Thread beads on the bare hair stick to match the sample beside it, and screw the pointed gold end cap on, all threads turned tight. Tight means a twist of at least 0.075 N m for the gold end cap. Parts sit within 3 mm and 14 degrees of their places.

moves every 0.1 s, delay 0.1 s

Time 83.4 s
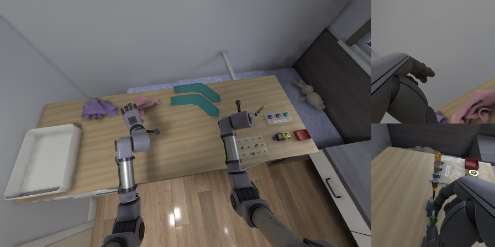C565 R576682349484587547599514508008t515530608i522561609m505545563r488542556l472540551e554652244 L432667342470582549531557424096t515512623i526395624m505394625r484394622l460398603e447656218

Rt500499500m500498508r500499505l501498506
Rt500501500m500500506r500499505l500499504
R500500499m500501504r500499505l500500503
R501500495l500500502
R503501489
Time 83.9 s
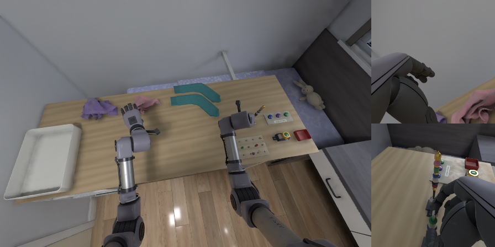C565 R576682348484587547599514508011t515528608i523565610m505544573r489540565l473538558e554653243 L432667342470582549531557424096t515512623i526395624m505394625r484394622l460398603e447656218

R508502480500502500500m500500501
R513506472499506500500
R518511467499510500500
R522516467499514500500
R524519469498517499500
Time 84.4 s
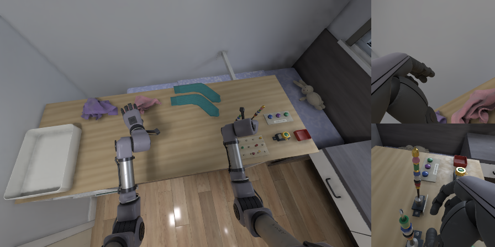C565 R582685336489587548599514498011t515528608i523565610m505544574r489540566l473538559e558656232 L432667342470582549531557424096t515512623i526395624m505394625r484394622l460398603e447656218

R523519472498518499500
R521518474498518500500
R520517474498518500500
R520517475498518500500
R519517476498518500500
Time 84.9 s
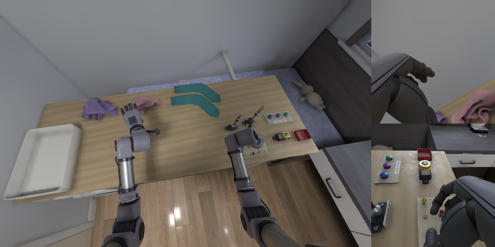C565 R594694321505589546593513466011t515528608i523565610m505544574r489540566l473538559e563656226 L432667342470582549531557424096t515512623i526395624m505394625r484394622l460398603e447656218

R520518475498518500500
R521517474498518500500
R523520473498517501500
R522522475498516501500
R519523480498513500500
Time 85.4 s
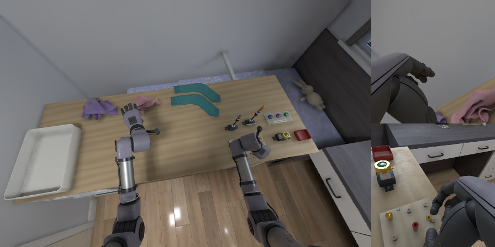C565 R606704308517590540578512438011t515528608i523565610m505544574r489540566l473538559e570656223 L432667342470582549531557424096t515512623i526395624m505394625r484394622l460398603e447656218

R513522489499509500500
R507517496499505500500
R503508500
R501502501500501500500
R500500500
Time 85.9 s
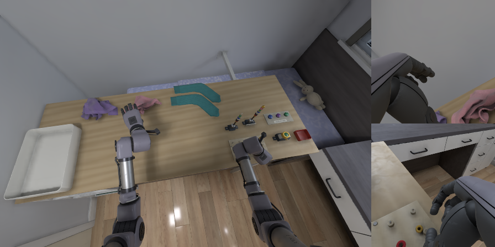C565 R611713303522591536570511429011t515528608i523565610m505544574r489540566l473538559e572655225 L432667342470582549531557424096t515512623i526395624m505394625r484394622l460398603e447656218

hold
R501503503
R505509508
R507514510
R505516509
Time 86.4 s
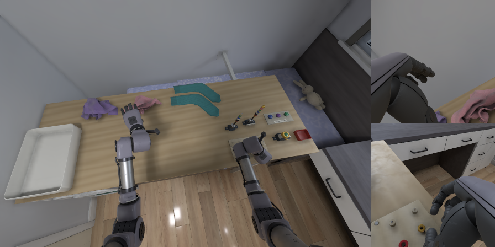C565 R612715305522591536569511429011t515528608i523565610m505544574r489540566l473538559e572655228 L432667342470582549531557424096t515512623i526395624m505394625r484394622l460398603e447656218

R503516505
R501512502
R500507500
hold
R499503500500500501500
